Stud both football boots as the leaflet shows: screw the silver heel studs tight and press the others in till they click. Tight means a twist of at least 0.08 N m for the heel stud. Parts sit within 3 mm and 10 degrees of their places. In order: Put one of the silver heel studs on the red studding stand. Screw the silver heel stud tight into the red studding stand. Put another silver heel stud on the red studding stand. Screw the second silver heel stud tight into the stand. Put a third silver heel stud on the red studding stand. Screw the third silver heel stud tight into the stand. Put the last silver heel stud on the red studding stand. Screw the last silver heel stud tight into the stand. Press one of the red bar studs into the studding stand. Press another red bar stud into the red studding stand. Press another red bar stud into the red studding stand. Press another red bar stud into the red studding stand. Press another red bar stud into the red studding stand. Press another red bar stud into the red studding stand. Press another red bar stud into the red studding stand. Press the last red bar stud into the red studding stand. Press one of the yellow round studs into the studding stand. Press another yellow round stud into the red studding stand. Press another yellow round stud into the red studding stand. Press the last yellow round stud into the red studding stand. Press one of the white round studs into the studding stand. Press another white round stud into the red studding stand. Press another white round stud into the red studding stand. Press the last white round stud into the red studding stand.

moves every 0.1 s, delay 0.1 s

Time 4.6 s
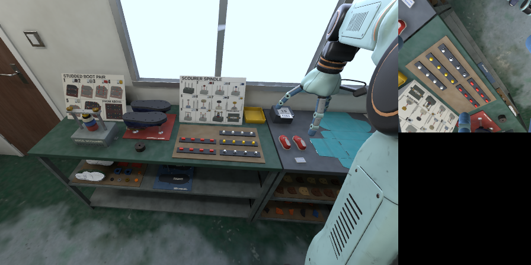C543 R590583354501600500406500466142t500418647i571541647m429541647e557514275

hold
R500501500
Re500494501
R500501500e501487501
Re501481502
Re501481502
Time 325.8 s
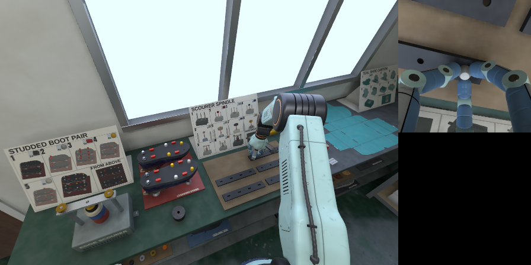C543 R583684396500600500400500491012t500486646i512507646m489506647e566565332

Rt500506497i491495495m509495495
R500498500
R500494500
R499486500
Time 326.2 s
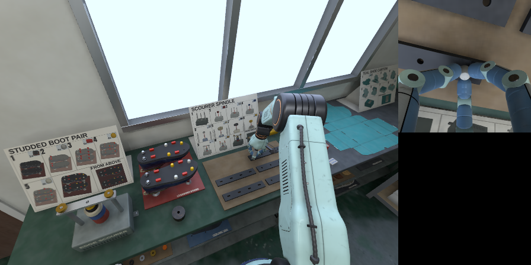C543 R583683396500600500400500491010t500487646i512507646m489506646e566564332

R497476500500499500500
R488472499
R475474497500498500500t500507497i491495495m509495495
R464479496500497500500i490495495
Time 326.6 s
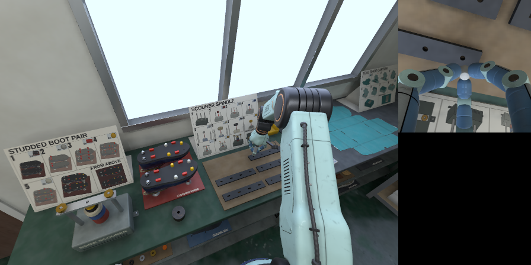C543 R579673395501600500400501490010t500487646i512507646m489506646e562556328

R460482495499496500500m510495495
R460484495499497501500t500508496
R459484495500497501500i490494494m510494494
R459484495500497500500i489494494m511494494
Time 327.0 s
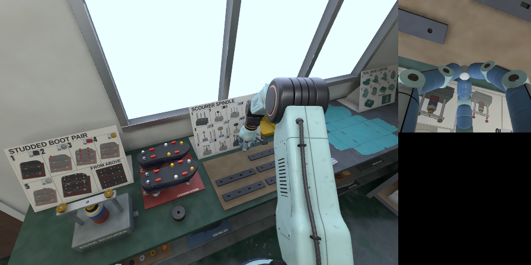C543 R562666393500600500401500485010t500487646i512507646m489506646e553549324

R459483495500496500500
R458484495499496501500t500508496
R459484495499497501500
R459484496500497500500t500509496i488493493m512494493
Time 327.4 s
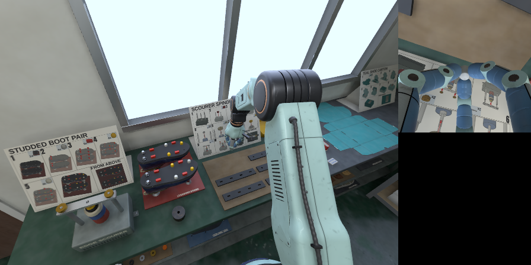C543 R543658391500600500402500480010t500487646i512507646m489506646e545544321

R459484495500496500500
R458484495500496501500m512493493
R458484495500497501500
R459487495499497500500
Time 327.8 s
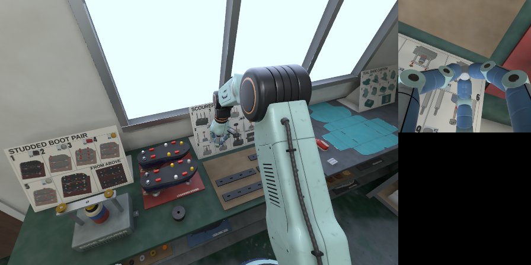C543 R525651389500600500403500475010t500487646i512507646m489506646e536541317

R458488495499497500500
R457491495500497500500
R456493494500496501500
R456496494500496501500
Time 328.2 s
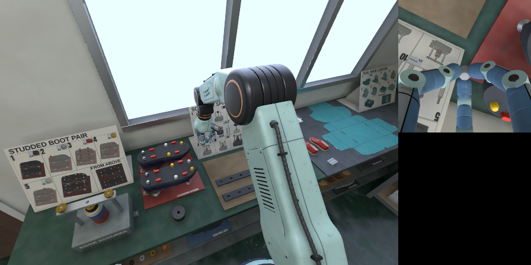C543 R506646387501600500405501470010t500487646i512507646m489506646e528542315

R457499495500497500500
R462505496500497500500
R473512497
R484513497500499501500
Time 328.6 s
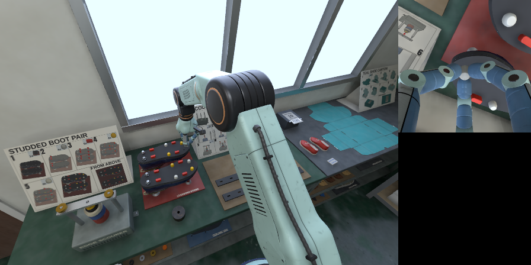C543 R489647385501600500406501466010t500487646i512507646m489506646e520546315

R494506499
hold
hold
R502506500
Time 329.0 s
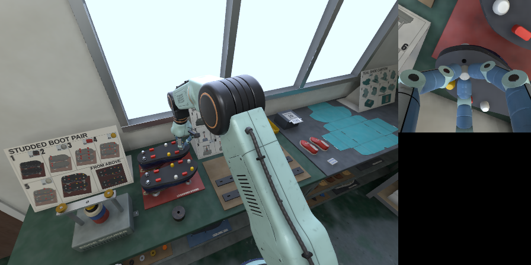C543 R486650385500600500406500465010t500487646i512507646m489506646e519547316

R502512500
R502512500
R501507501
R500505500
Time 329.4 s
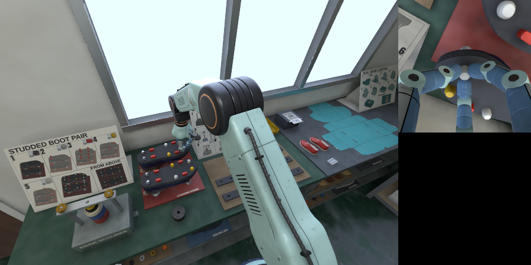C543 R487654385500600500406500465010t500487646i512507646m489506646e519548317

R499505500
hold
hold
R500505500t500511494i485491491m515492491
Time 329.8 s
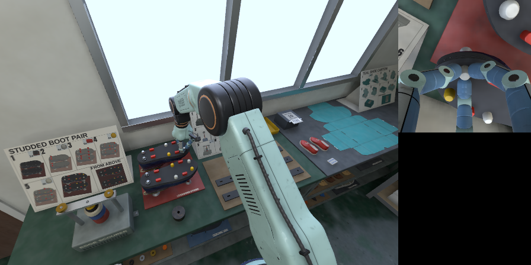C543 R487655385500600500406500465010t500487646i512507646m489506646e519549317

R501507500t500518490i477487484m523487484
R501509500t500519489i476486483m524487483
R500511500m524486482
R500511501
